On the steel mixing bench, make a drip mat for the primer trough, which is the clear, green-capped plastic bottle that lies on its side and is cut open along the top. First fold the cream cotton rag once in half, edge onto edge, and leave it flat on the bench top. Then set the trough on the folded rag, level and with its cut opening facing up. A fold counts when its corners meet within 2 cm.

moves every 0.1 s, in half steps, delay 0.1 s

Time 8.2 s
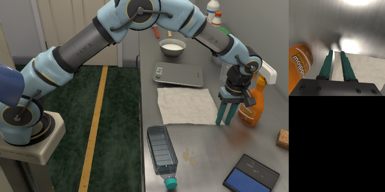C537 R576648406497600500401497487022e498545397

R499504499500500500497
hold
R500502500499500499497
hold
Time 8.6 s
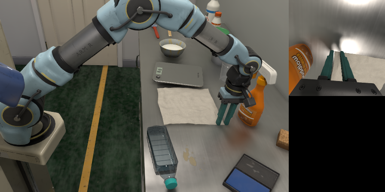C537 R576648406497600500401497487017e498545397

R500504500500500500497
hold
R499504499500500497500
R499502499502500489500
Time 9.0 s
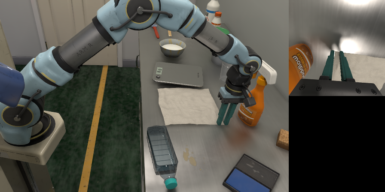C537 R576648406497600500401497487015e498545397

R499500499504500479500
R499500499502500474500
R499502499502500474500
R499502499505500474497
